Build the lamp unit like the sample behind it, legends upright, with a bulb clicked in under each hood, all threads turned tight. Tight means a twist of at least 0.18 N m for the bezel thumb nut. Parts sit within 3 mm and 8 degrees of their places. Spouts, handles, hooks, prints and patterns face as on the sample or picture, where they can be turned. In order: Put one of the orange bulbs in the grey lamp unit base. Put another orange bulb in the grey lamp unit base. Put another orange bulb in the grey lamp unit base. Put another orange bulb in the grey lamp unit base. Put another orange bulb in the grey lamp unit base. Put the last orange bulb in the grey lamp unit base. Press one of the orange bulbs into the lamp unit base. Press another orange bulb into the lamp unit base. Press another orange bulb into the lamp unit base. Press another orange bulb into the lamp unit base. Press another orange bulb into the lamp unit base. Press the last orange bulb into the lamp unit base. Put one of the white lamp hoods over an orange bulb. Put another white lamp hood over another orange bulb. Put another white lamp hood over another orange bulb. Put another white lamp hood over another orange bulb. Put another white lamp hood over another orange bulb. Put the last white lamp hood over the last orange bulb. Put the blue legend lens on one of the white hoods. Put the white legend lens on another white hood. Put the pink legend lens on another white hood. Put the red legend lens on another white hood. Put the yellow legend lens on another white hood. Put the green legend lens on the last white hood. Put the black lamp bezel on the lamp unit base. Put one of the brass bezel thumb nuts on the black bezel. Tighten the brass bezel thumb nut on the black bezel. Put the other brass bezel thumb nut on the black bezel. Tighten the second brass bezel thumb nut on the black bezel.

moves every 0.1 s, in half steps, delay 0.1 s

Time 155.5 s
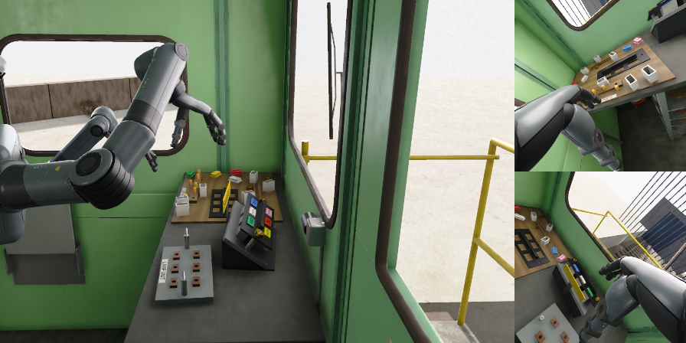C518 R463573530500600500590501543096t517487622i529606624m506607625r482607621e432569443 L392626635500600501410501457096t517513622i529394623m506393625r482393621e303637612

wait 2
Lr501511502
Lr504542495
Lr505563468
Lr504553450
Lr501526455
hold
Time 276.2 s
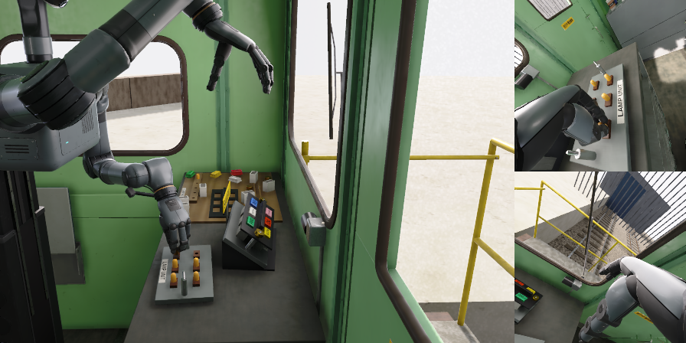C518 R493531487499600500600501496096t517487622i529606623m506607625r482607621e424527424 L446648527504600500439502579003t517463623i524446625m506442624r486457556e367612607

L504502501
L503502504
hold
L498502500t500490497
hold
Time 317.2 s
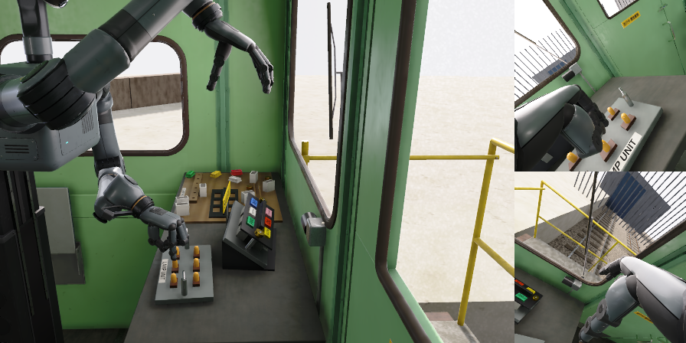C518 R493531487500600500600500496096t517487622i529606623m506607625r482607621e424527424 L450641506530594484410533529000t524457581i523453624m506456575r487460567e378614603

L496516523i500501500
L499516508i500502499
L500512502i500502500
L500512502i500499500
L500514502i500500501
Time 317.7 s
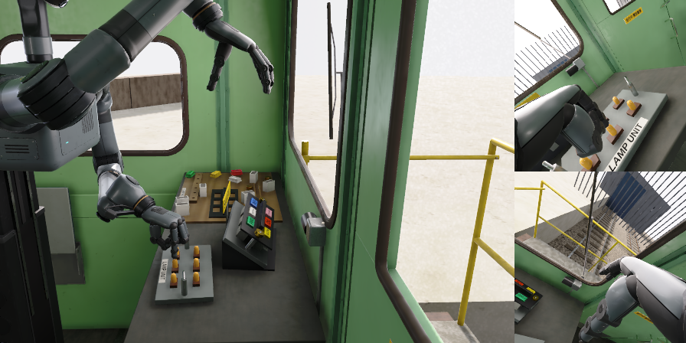C518 R493531487499600500600501496096t517487622i529606623m506607625r482607621e424527424 L449645512530594484410533529000t524456581i523455623m506456575r487460567e375613608

L500516502i500499501
L500524502e505500503
L501528504
L501534504
Li500501500
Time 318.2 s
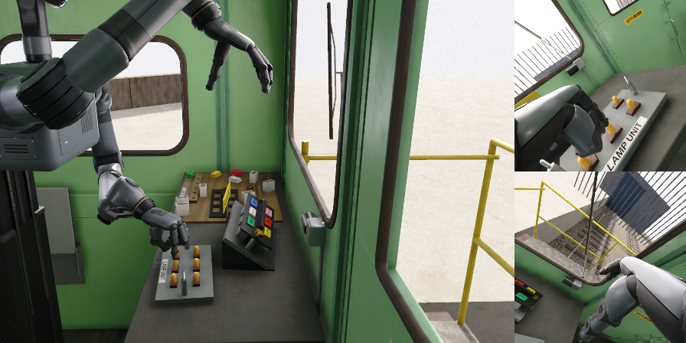C518 R492531487500600500600500496096t517487622i529606623m506607625r482607621e424527424 L449645512531593482411535528000t524456581i524452624m506456575r487460567e375612609

hold
hold
hold
L503540504
L503544504
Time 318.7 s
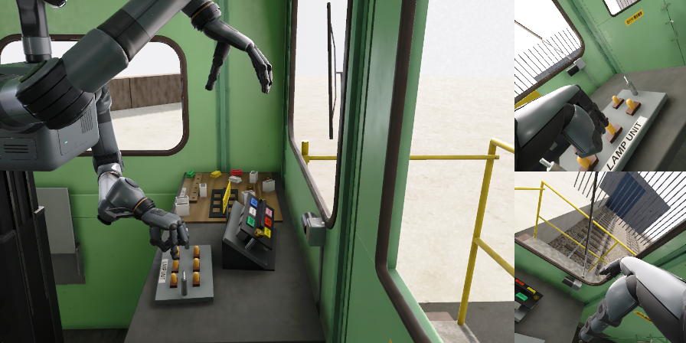C518 R492531487500600500600500496096t517487622i529606623m506607625r482607621e424527424 L449645512532593482411536528000t524457581i523453624m506456575r487460567e375612609

hold
Li500499500
hold
hold
L505546503i500500501
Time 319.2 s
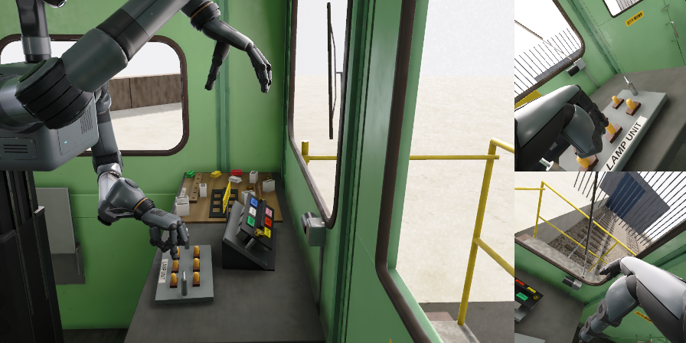C518 R492531487500600500600500496096t517487622i529606623m506607625r482607621e424527424 L449646512532593482411536528000t524457581i523453623m506456575r487460567e375612609

L505550503
Li500499500
hold
Li500496502
Li500495502
